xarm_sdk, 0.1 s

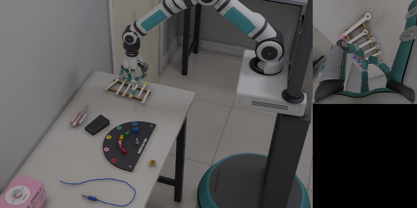R 659 28 896, 0 0 -100, 100 -1 0, 18, tips 0 -17 133, 113 -37 129, 10 14 133, -10 14 133, -113 -37 129. Base. Camera 118 1764 2300, 18 -74 -65, -97 -24 0
arm.set_servo_cartesian([658.8, 28.3, 896.0, -180.0, 0.1, 89.5])
arm.set_gripper_position(97)
arm.move_thumb(0.0, -17.1, 132.7)
arm.move_index(112.6, -36.6, 129.0)
arm.move_middle(10.2, 13.6, 133.0)
arm.move_ring(-10.3, 13.5, 133.0)
arm.move_little(-112.6, -36.6, 129.0)
base.move(0.0, 0.0, 0.0)

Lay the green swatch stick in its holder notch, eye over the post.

arm.set_servo_cartesian([658.8, 28.5, 874.6, -179.9, 0.1, 89.5])
arm.set_gripper_position(96)
arm.move_thumb(0.0, -17.2, 132.8)
arm.move_index(113.3, -36.8, 128.7)
arm.move_middle(10.4, 13.7, 133.1)
arm.move_ring(-10.5, 13.7, 133.1)
arm.move_little(-113.2, -36.8, 128.7)
base.move(-0.3, 0.0, 0.0)
